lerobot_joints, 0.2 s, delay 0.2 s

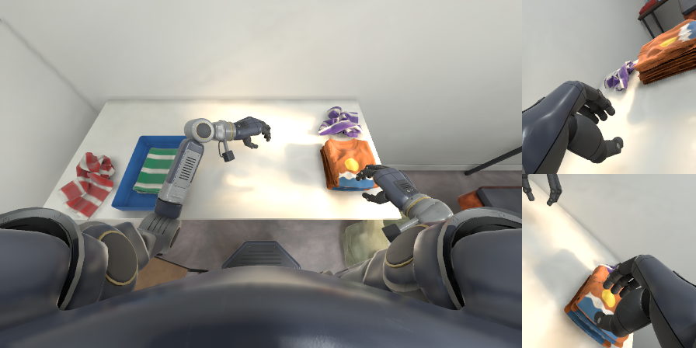R joints 45 -11 23 138 61 -100 -51, 304 -303 197, 34 7 -94, 92 20 34, 36, tips 15 21 124, 21 72 125, 4 72 125, -12 73 122, -28 75 109. L joints 29 26 -46 94 59 -64 -42, 504 -1 152, 19 -36 -91, -43 81 -40, 34, tips 15 -22 124, 21 -71 125, 4 -71 125, -12 -72 122, -27 -74 109. Torso joints 624. Base. Head 0 62. Camera 96 0 666, 47 0 -88, 0 -100 0
{"right_j1.pos": 44.5, "right_j2.pos": -10.9, "right_j3.pos": 23.5, "right_j4.pos": 138.0, "right_j5.pos": 61.4, "right_j6.pos": -99.9, "right_j7.pos": -51.3, "right_grip.pos": 38, "right_thumb_x.pos": 14.9, "right_thumb_y.pos": 21.0, "right_thumb_z.pos": 124.3, "right_index_x.pos": 21.3, "right_index_y.pos": 72.0, "right_index_z.pos": 125.2, "right_middle_x.pos": 3.8, "right_middle_y.pos": 72.2, "right_middle_z.pos": 125.3, "right_ring_x.pos": -12.5, "right_ring_y.pos": 72.8, "right_ring_z.pos": 121.6, "right_little_x.pos": -28.0, "right_little_y.pos": 75.0, "right_little_z.pos": 109.2, "left_j1.pos": 28.5, "left_j2.pos": 26.0, "left_j3.pos": -46.0, "left_j4.pos": 93.9, "left_j5.pos": 58.7, "left_j6.pos": -63.5, "left_j7.pos": -41.9, "left_grip.pos": 36, "left_thumb_x.pos": 14.5, "left_thumb_y.pos": -22.0, "left_thumb_z.pos": 124.1, "left_index_x.pos": 21.4, "left_index_y.pos": -71.4, "left_index_z.pos": 125.3, "left_middle_x.pos": 4.1, "left_middle_y.pos": -71.0, "left_middle_z.pos": 125.2, "left_ring_x.pos": -12.5, "left_ring_y.pos": -72.2, "left_ring_z.pos": 121.9, "left_little_x.pos": -27.5, "left_little_y.pos": -73.9, "left_little_z.pos": 108.8, "t1.pos": 623.8, "forward.pos": 0.0, "left.pos": 0.0, "turn_left.pos": 0.0, "pan.pos": -0.1, "tilt.pos": 61.9}

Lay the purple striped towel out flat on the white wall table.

{"right_j1.pos": 44.9, "right_j2.pos": -11.1, "right_j3.pos": 23.9, "right_j4.pos": 138.2, "right_j5.pos": 62.1, "right_j6.pos": -100.3, "right_j7.pos": -51.6, "right_grip.pos": 37, "right_thumb_x.pos": 15.1, "right_thumb_y.pos": 21.1, "right_thumb_z.pos": 124.7, "right_index_x.pos": 21.3, "right_index_y.pos": 71.5, "right_index_z.pos": 125.5, "right_middle_x.pos": 3.8, "right_middle_y.pos": 72.4, "right_middle_z.pos": 125.2, "right_ring_x.pos": -12.5, "right_ring_y.pos": 72.8, "right_ring_z.pos": 121.6, "right_little_x.pos": -28.0, "right_little_y.pos": 75.4, "right_little_z.pos": 109.2, "left_j1.pos": 28.8, "left_j2.pos": 25.7, "left_j3.pos": -46.1, "left_j4.pos": 94.6, "left_j5.pos": 58.4, "left_j6.pos": -63.8, "left_j7.pos": -41.7, "left_grip.pos": 36, "left_thumb_x.pos": 14.7, "left_thumb_y.pos": -21.8, "left_thumb_z.pos": 124.1, "left_index_x.pos": 21.3, "left_index_y.pos": -71.4, "left_index_z.pos": 125.3, "left_middle_x.pos": 4.2, "left_middle_y.pos": -71.1, "left_middle_z.pos": 125.1, "left_ring_x.pos": -12.4, "left_ring_y.pos": -72.3, "left_ring_z.pos": 121.9, "left_little_x.pos": -27.4, "left_little_y.pos": -74.1, "left_little_z.pos": 108.8, "t1.pos": 623.8, "forward.pos": 89.6, "left.pos": -33.7, "turn_left.pos": 0.1, "pan.pos": -0.1, "tilt.pos": 61.9}
